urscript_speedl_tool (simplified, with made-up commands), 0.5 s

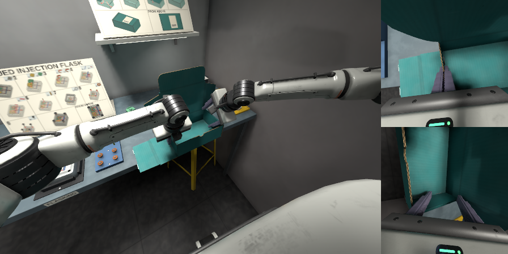R 86 392 487, -29 79 54, -31 -61 73, 82. L -90 435 367, -19 92 35, 87 0 49, 3. Base. Head -22 44. Camera 1254, 0 69 73, 100 0 0

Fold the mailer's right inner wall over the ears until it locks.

right: speedl(in_tool([0.021, 0.059, -0.051, -0.25, 0.06, 0.00]), a=5)
right: rq_move(96)
left: speedl(in_tool([0.019, 0.008, -0.024, 0.01, 0.03, -0.02]), a=5)
left: rq_move(252)
set_base([0.000, 0.000, 0.000])
set_head([0.00, 0.00])
